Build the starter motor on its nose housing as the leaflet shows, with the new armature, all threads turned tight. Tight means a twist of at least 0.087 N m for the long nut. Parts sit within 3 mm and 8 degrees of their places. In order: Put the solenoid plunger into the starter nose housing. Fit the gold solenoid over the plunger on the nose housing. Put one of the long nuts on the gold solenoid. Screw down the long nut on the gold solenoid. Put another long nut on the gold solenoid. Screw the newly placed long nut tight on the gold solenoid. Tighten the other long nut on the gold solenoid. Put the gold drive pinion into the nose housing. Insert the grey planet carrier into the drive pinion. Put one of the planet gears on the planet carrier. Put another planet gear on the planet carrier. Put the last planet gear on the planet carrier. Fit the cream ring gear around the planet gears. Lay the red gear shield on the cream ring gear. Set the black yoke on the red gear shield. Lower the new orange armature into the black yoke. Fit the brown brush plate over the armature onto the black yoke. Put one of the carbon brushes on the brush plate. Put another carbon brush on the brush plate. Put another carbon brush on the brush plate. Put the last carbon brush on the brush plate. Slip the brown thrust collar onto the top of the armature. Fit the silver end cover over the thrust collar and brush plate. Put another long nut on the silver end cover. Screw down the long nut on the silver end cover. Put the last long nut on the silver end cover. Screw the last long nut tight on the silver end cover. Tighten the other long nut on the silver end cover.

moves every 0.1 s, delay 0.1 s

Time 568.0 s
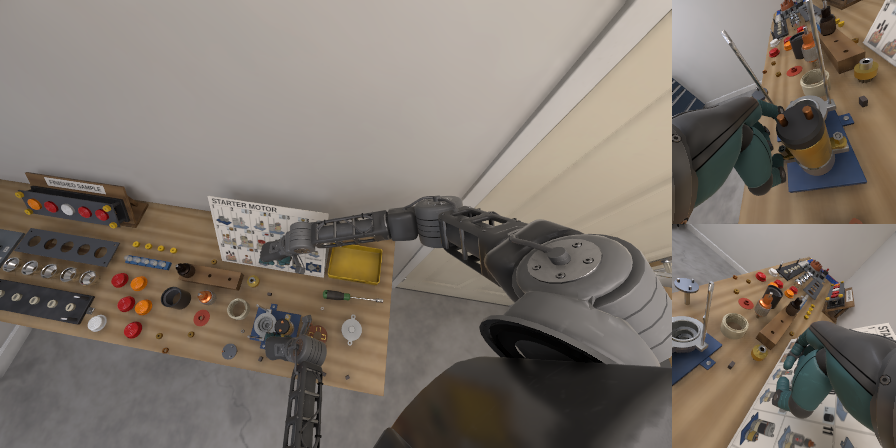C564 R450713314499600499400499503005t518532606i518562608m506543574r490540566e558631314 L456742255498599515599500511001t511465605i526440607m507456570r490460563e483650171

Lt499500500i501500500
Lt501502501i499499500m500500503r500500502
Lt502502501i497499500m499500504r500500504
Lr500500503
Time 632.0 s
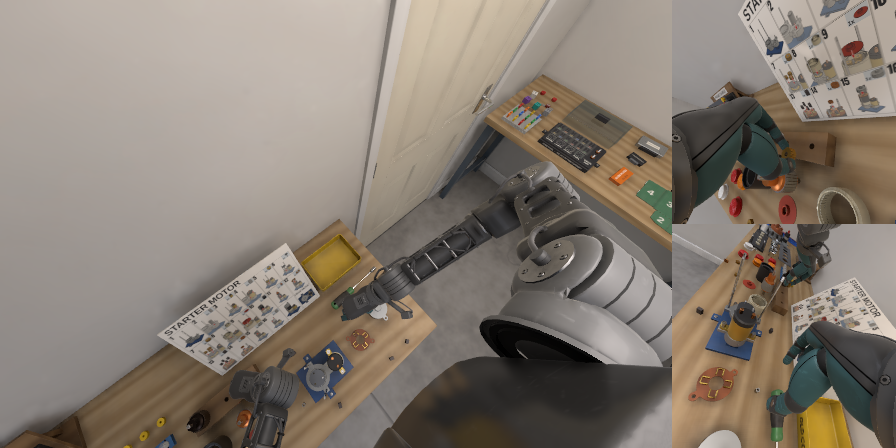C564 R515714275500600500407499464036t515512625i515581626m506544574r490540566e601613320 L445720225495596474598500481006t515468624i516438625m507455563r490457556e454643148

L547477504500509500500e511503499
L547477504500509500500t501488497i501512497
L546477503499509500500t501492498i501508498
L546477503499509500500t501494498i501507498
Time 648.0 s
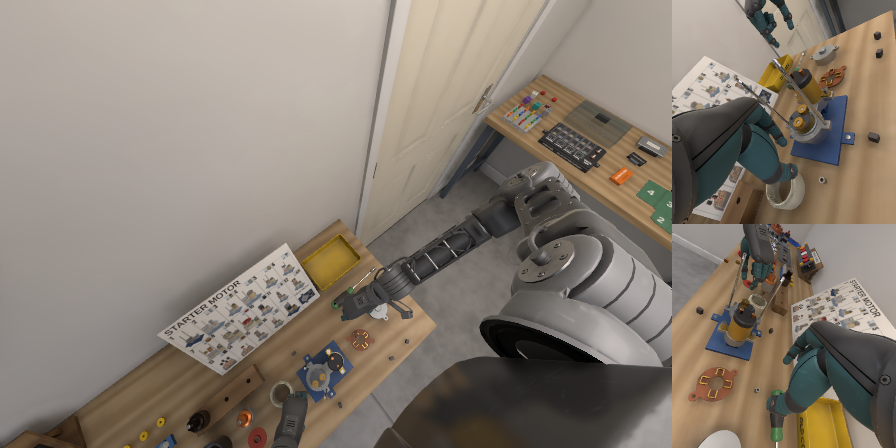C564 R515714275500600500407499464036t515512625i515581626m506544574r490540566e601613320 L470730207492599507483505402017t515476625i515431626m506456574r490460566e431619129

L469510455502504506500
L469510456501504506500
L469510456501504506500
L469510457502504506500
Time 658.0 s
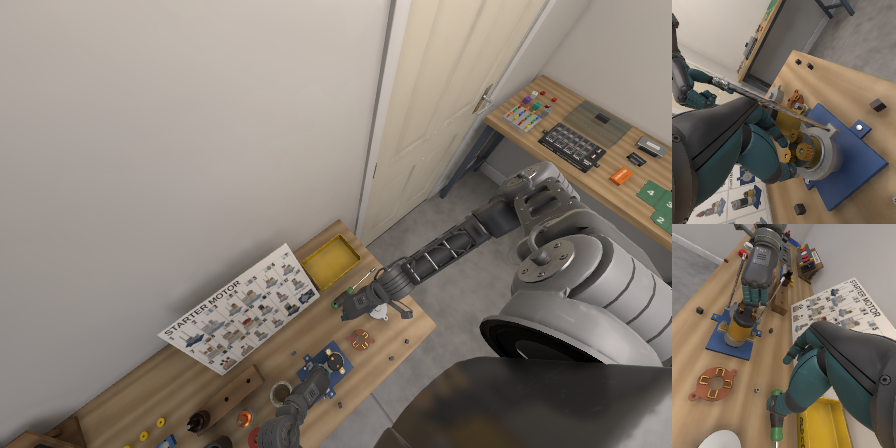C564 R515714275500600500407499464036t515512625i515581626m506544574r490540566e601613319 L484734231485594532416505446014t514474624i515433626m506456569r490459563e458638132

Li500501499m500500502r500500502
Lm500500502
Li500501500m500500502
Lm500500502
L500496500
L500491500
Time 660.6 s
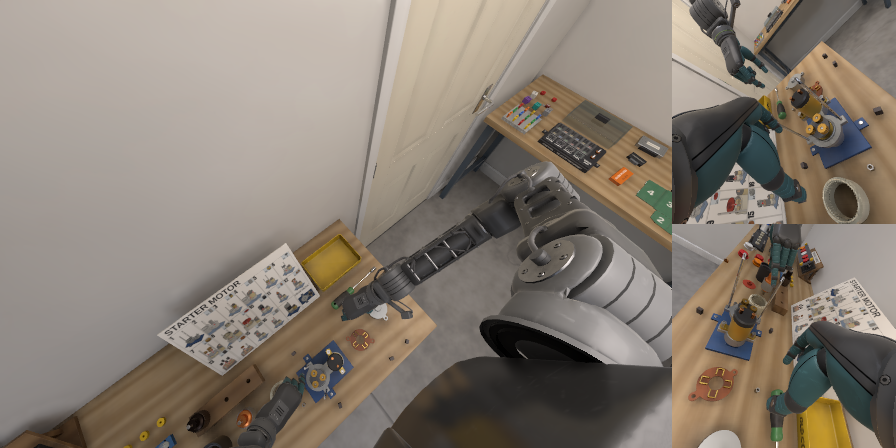C564 R515714275500600500407499464036t515512625i515581626m506544574r490540566e601613319 L465716220486598516434503425060t515504624i515402626m506456574r490459566e454627118

L483515491497493498500e495499502
L484517492497493498500
L487519494497493498500
L491521496497493498500
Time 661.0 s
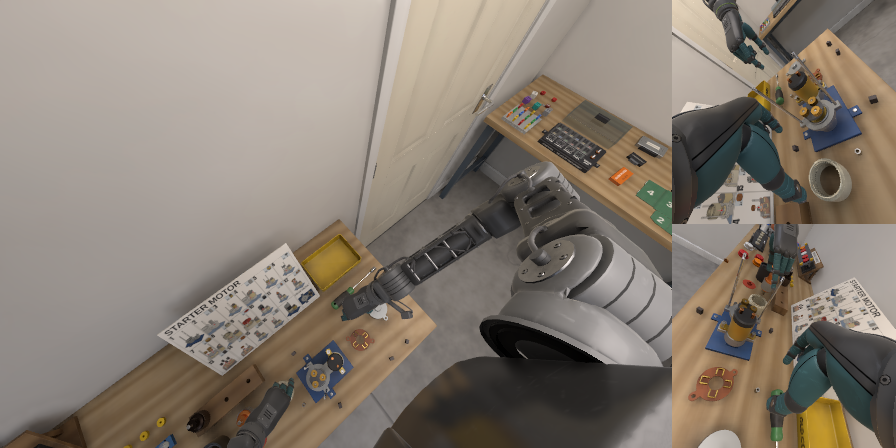C564 R515714275500600500407499464036t515512625i515581626m506544574r490540566e601613319 L458722217488599510442501419060t515504624i515402626m506456574r490459566e453627119

L495521497497495498500
L497520499498496499500
L499518500
L500516500499499500500
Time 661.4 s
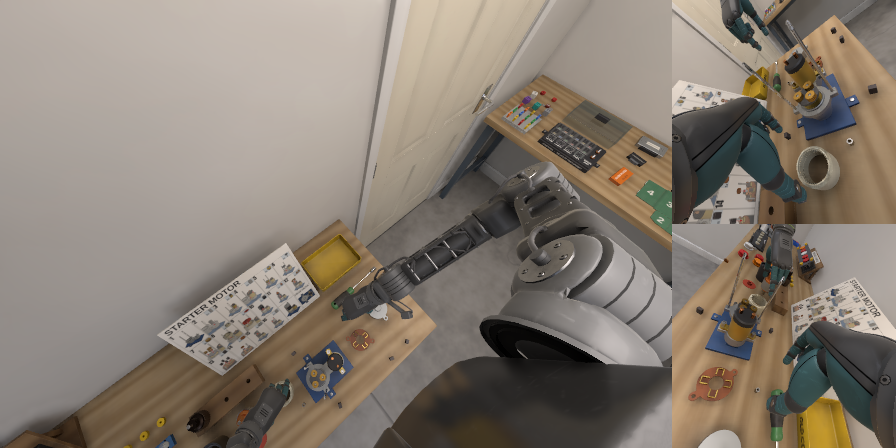C564 R515714275500600500407499464036t515512625i515581626m506544574r490540566e601613319 L456731215489599506448500415060t515504624i515402626m506456574r490459566e456631122

L500513500
L500512500
L500511500
L500509500
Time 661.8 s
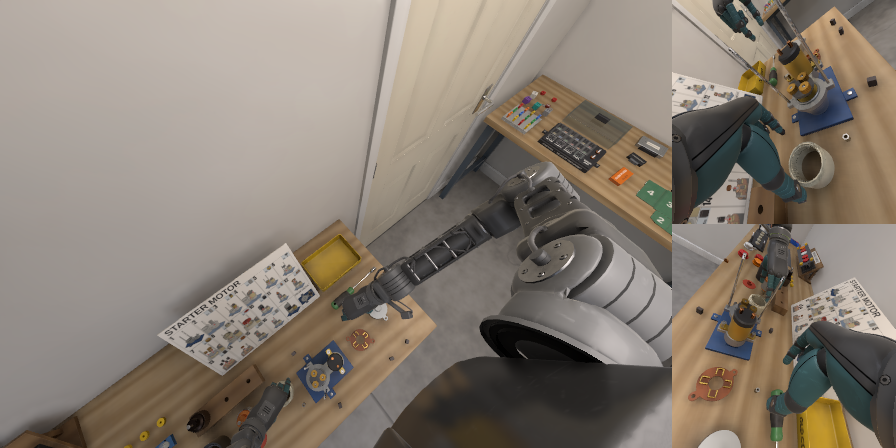C564 R515714275500600500407500464036t515512625i515581626m506544574r490540566e601613319 L456737215489599505448499414060t515504624i515402626m506456574r490459566e456633125

L500506500
hold
hold
L500510500
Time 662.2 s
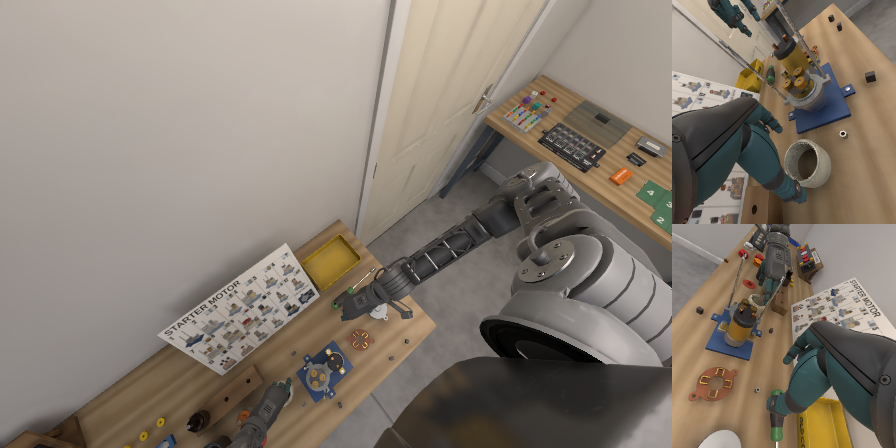C564 R515714275500600500407499464036t515512625i515581626m506544574r490540566e601613319 L456739215489599505448499414060t515504624i515402626m506456574r490459566e457634126

L500519500
L501522501
L500519501
L500515500
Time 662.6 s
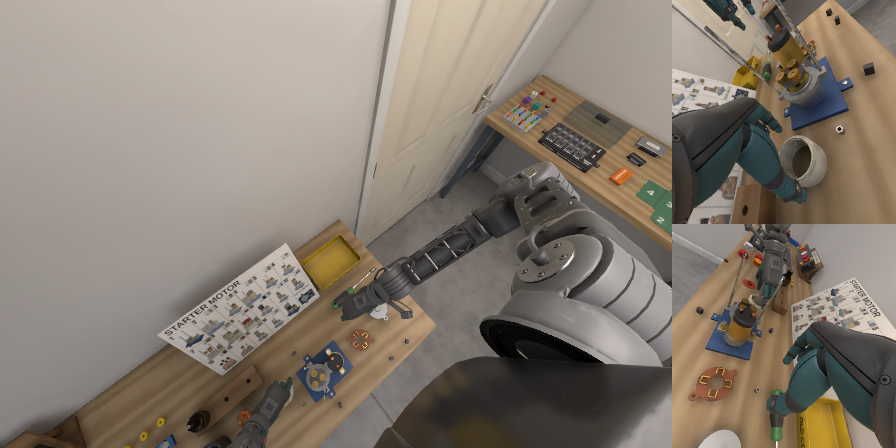C564 R515714275500600500407500464036t515512625i515581626m506544574r490540566e601613319 L456746215489599505448499415060t515504624i515402626m506456574r490459566e458637130

L500511500
L501507499
hold
hold
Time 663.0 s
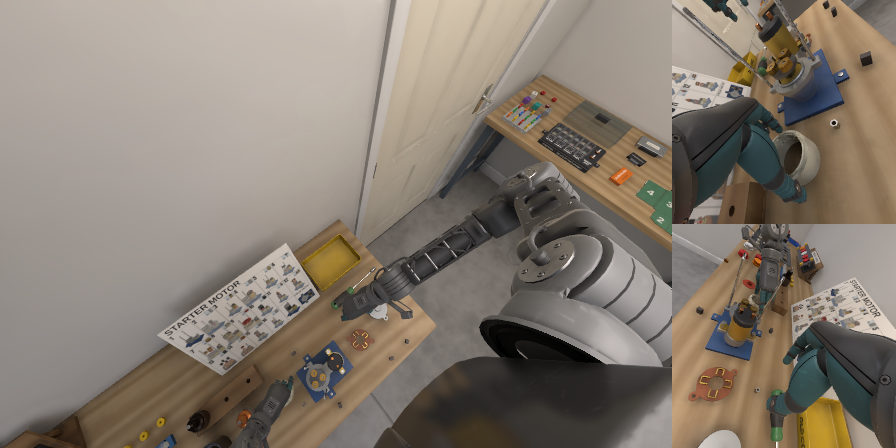C564 R515714275500600500407500464036t515512625i515581626m506544574r490540566e601613319 L456750215489599505448499414060t515504624i515402626m506456574r490459566e458638132

Lt500495500i500504500
hold
Lt500495500
Lt500496500i500503500
Lt500495500i500503500
Li500503500
Lt500496500i500503500
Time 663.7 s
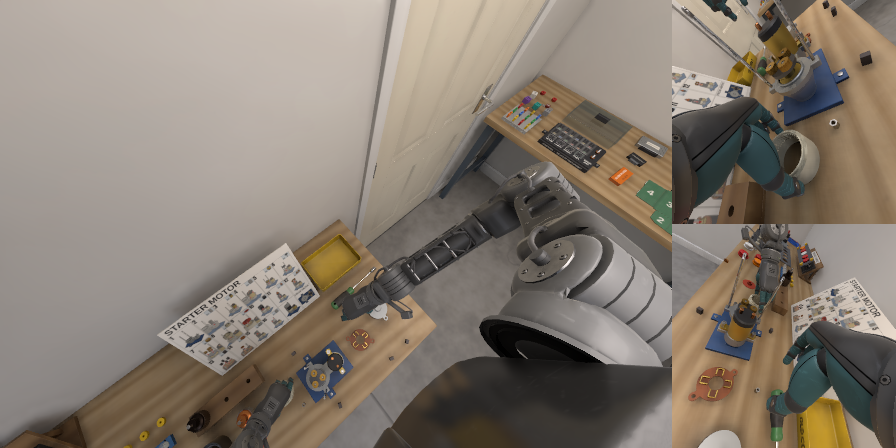C564 R515714275500600500407499464036t515512625i515581626m506544574r490540566e601613319 L456750215489599505448499414048t515496624i515409626m506456574r490459566e458638132

Lt500496500i500503500
Lt500499500i500499500
Lt500491500i500508500m500500499r500500499
Lt501482499i501517500m500500497r500500497
Lt501476498i501524499
Lm500500497r500500497
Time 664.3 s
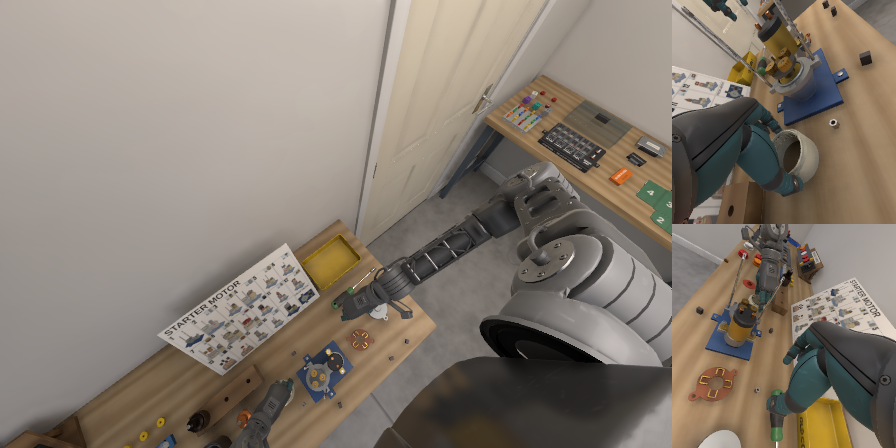C564 R515714275500600500407499464036t515512625i515581626m506544574r490540566e601613319 L456750215489599505448499414043t515493624i515411626m506456572r490459563e458638132

Lt501476497i501524498m500500497r500500497
Li502524498m500500497
Lm500500497r500500497
hold
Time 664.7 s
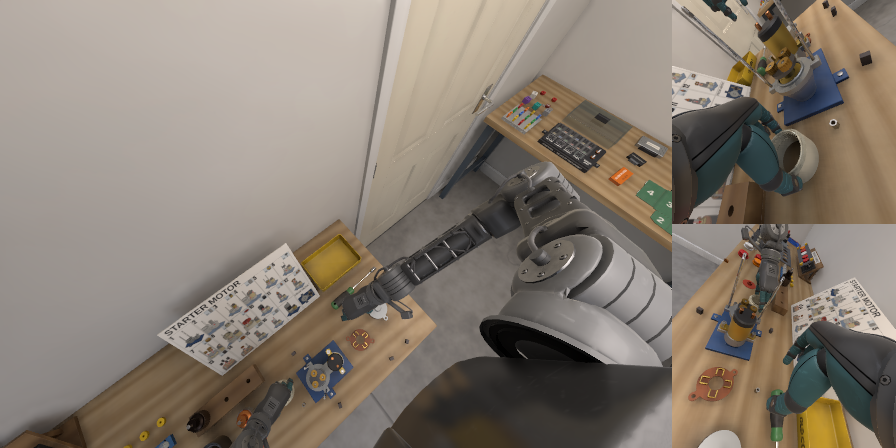C564 R515714275500600500407499464036t515512625i515581626m506544574r490540566e601613319 L456750215489599505448499414043t515492624i515411626m506456568r490459560e458638132

L500498500m500500497r500499497e495498499
L500487500
L499474500m500500497r500499498
L500462500
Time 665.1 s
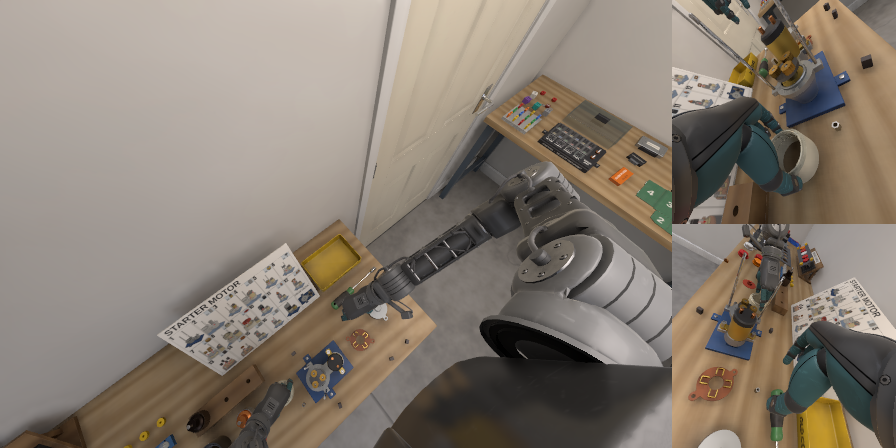C564 R515714275500600500407499464036t515512625i515581626m506544574r490540566e601613319 L456745215489599505448499414043t515492624i515412626m506456565r490458557e456635129

L500454500
L500450500500503499500m500499499r500499499
L502450500500508499500
L507453503500513500500
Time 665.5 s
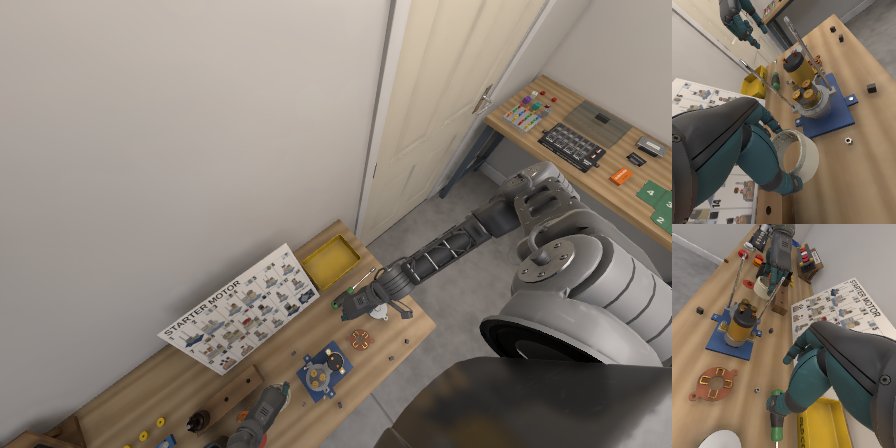C564 R515714275500600500407499464036t515512625i515581626m506544574r490540566e601613320 L457725215490599506444499417044t515492624i515411626m506455563r490457556e453628120

L513456506500516500500e480485495
L520460509500518500500
L524462510500519500500
R500500500 L529465511500519499500
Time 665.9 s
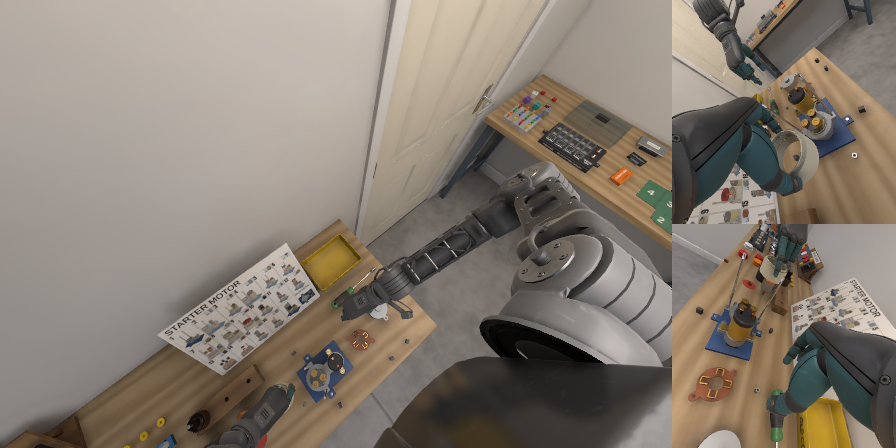C564 R515714275500600500407499464036t515512625i515581626m506544574r490540566e601613319 L464707219491599508425499434044t515492624i516411626m506455563r490457555e446623119

L529466512500518499500
L530466513500518499500
L531468513500518500500
L531479513500518500500
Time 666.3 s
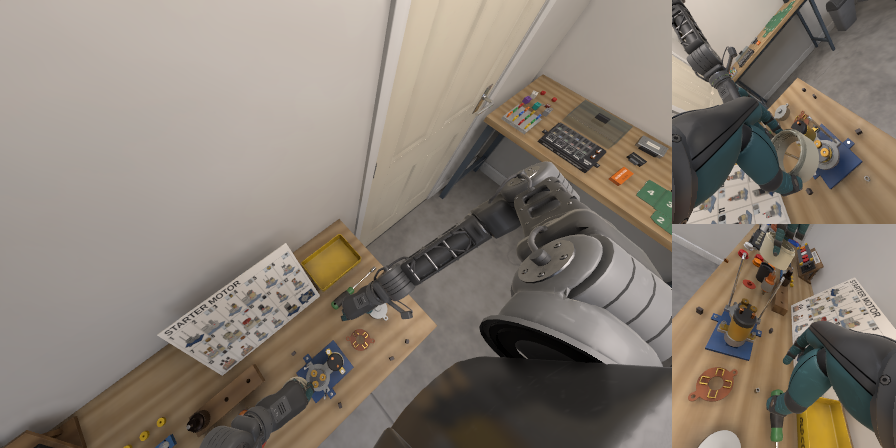C564 R515714275500600500407500464036t515512625i515581626m506544574r490540566e601613319 L477693224494599510410500456044t515492624i516412626m506455563r490457555e444627125

L529495512500517500500
L519519509499514499500
L508539504499509499500
L501550501500504500500
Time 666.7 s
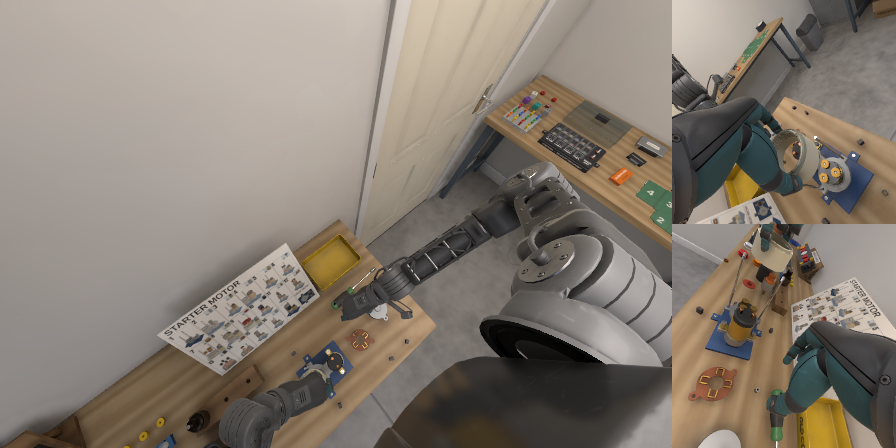C564 R515714275500600500407500464036t515512625i515581626m506544574r490540566e601613319 L485699228497599510403500475044t515492624i516411626m506455563r490457555e447634134

L500550500
L500544500
L500537500
L500530500500500500500
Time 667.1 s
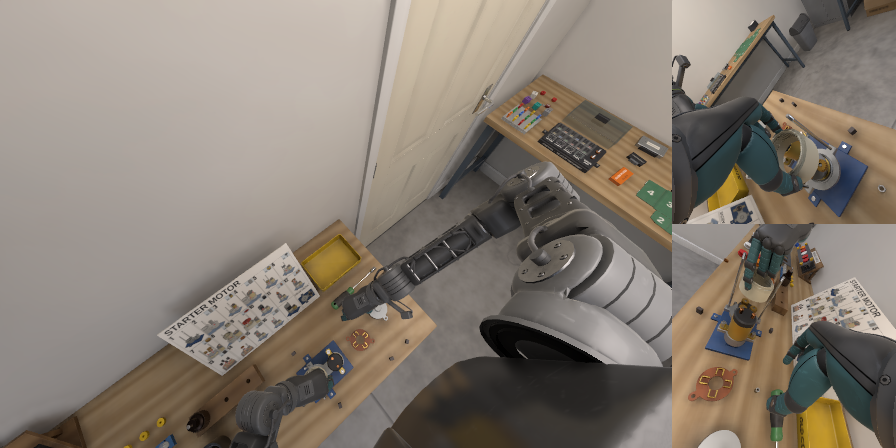C564 R515714275500600500407500464036t515512625i515581626m506544574r490540566e601613319 L485718227497599511403500476044t515492624i516411626m506455563r490457555e451638138

L500522500t502476498i501524498
L500512500
hold
hold
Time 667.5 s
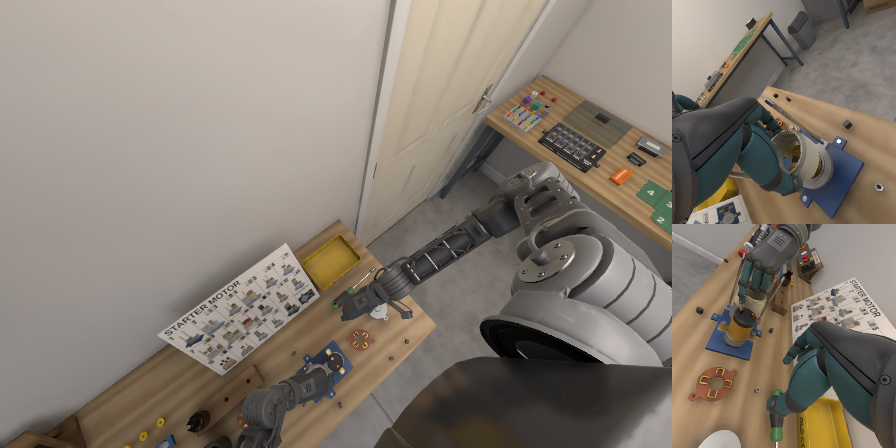C564 R515714275500600500407499464036t515512625i515581626m506544574r490540566e601613319 L485724227497599511403500476044t515492624i515412626m506455563r490457555e452639140

hold
L500500500
L500501501
L500503501
L500505500
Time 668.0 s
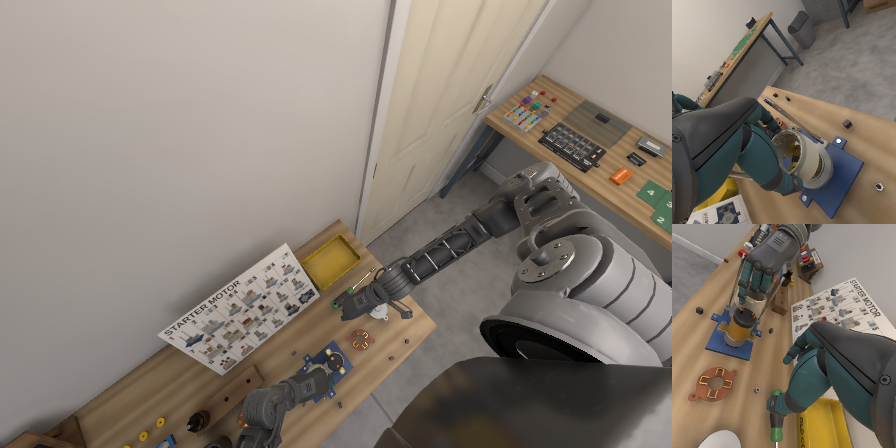C564 R515714275500600500407499464036t515512625i515581626m506544574r490540566e601613319 L485725228497599511403500476044t515492625i515412626m506455563r490457555e452639140

L500505500
L500505500
L500505500
L500506500
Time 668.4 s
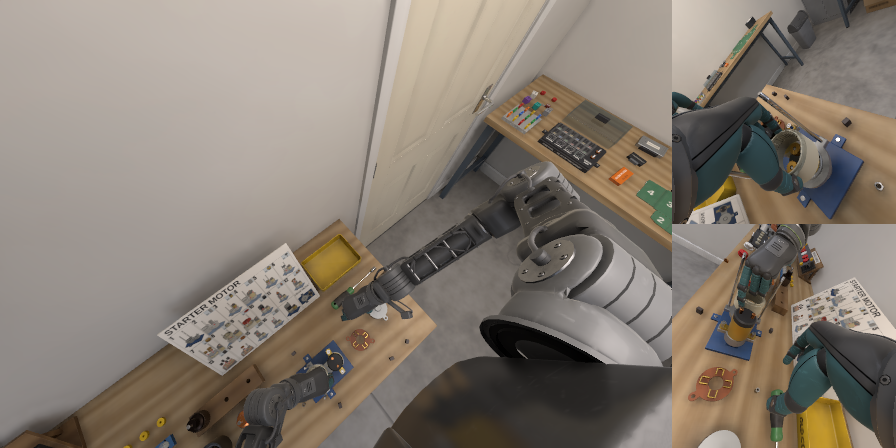C564 R515714275500600500407500464036t515512625i515581626m506544574r490540566e601613319 L485727228497599511403500476044t515492625i515412626m506455563r490457555e453640141

L500506500
L500506500
L500506500
L500506500
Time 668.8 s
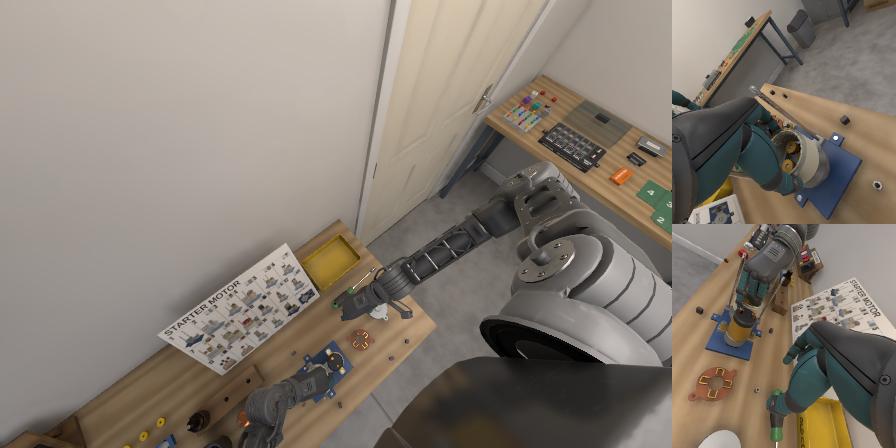C564 R515714275500600500407500464036t515512625i515581626m506544574r490540566e601613319 L485730227497599510403500476044t515492625i515412626m506455563r490457555e454641142

L500505501
L500505500
L500505500
L500506500
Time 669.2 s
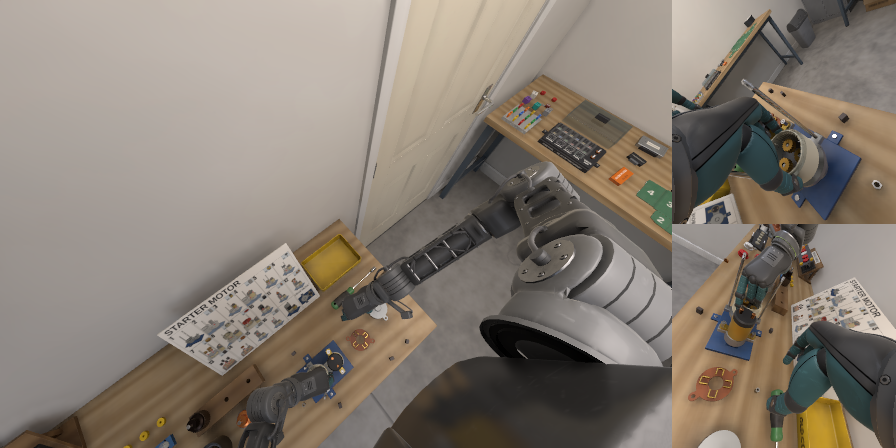C564 R515714275500600500407500464036t515512625i515581626m506544574r490540566e601613319 L485732228497599511403500476044t515492625i515412626m506455563r490457555e454641143

L500506500
L500506500
L500504500
hold
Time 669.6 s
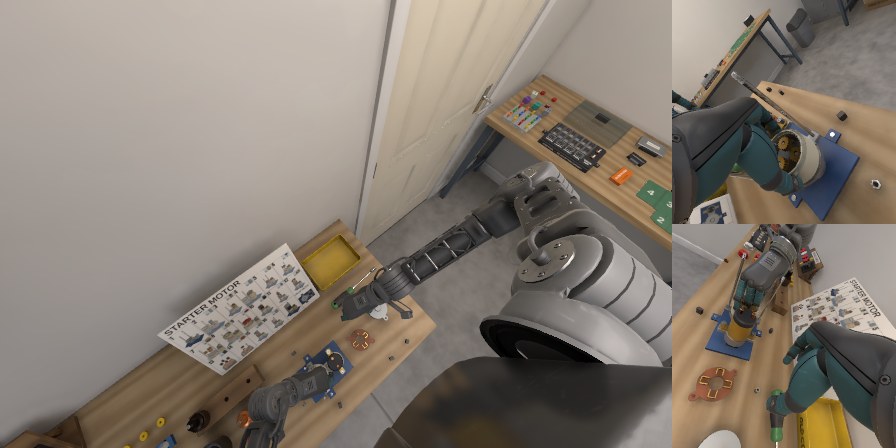C564 R515714275500600500407500464036t515512625i515581626m506544574r490540566e601613319 L485735228497599510403500476044t515493625i515412626m506455563r490457555e455642144

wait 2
L499501500t500488499i501512500
Lt499500500i500501500
Lt500502500i500498500
Lt500504500i500496500
hold
Li500499500
Lt500503500i500501500m500501505r500502504
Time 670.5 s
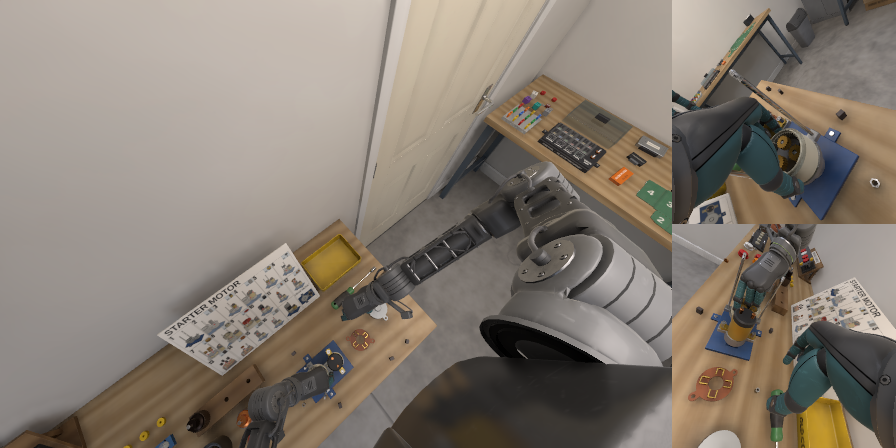C564 R515714275500600500407499464036t515512625i515581626m506544574r490540566e601613319 L485735228497599511403500476050t515497624i515407626m506455563r490457555e455642144

Li500501500m500500506r500503506
Lm500500506r500503507
Li500499500m500500506r500501506
Lm500501505
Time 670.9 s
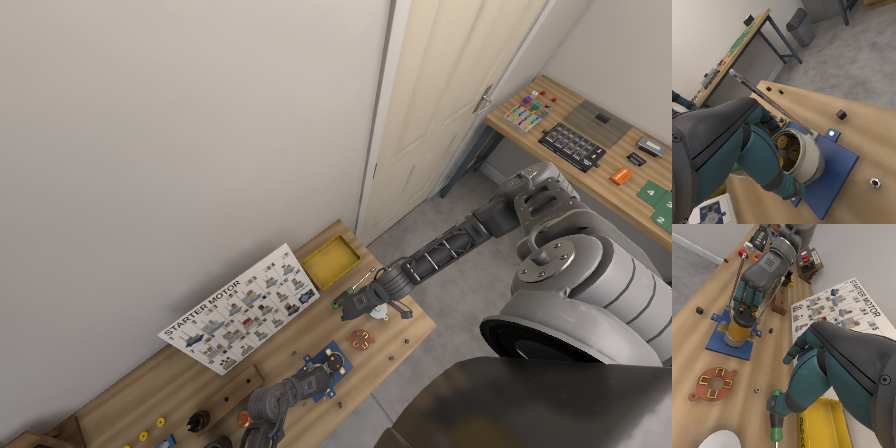C564 R515714275500600500407499464036t515512625i515581626m506544574r490540566e601613319 L485735228497599511403500476052t515499624i515408626m506456571r490461563e455642144

L501493500r500499502
L500480500r500499501
L500466500t500488500i500511500m500500501r500500501
L499456499r500500501
